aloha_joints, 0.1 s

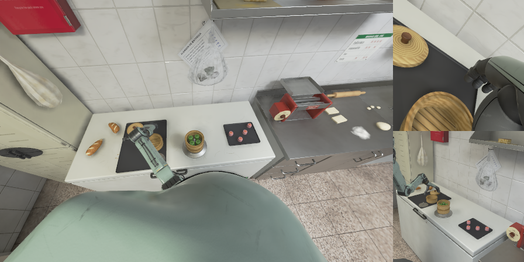R joints -66 21 81 -23 -73 39, 391 549 109, 0 0 -100, 88 47 0, 115, tips 19 -30 137, 27 141 138, 5 142 139, -16 143 135. Torso joints 809. Base. Head 26 56. Camera 94 31 927, 50 25 -83, 44 -90 0
[-1.150, 0.359, 1.421, -0.397, -1.269, 0.679, 1.00, 0.019, -0.030, 0.137, 0.027, 0.141, 0.138, 0.005, 0.142, 0.139, -0.016, 0.143, 0.135, 0.809, 0.000, 0.000, 0.000, 0.454, 0.975]

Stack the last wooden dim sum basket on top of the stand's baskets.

[-1.149, 0.356, 1.420, -0.396, -1.265, 0.680, 1.00, 0.019, -0.030, 0.137, 0.027, 0.141, 0.138, 0.005, 0.142, 0.139, -0.016, 0.143, 0.135, 0.809, 0.000, 0.000, 0.000, 0.454, 0.975]
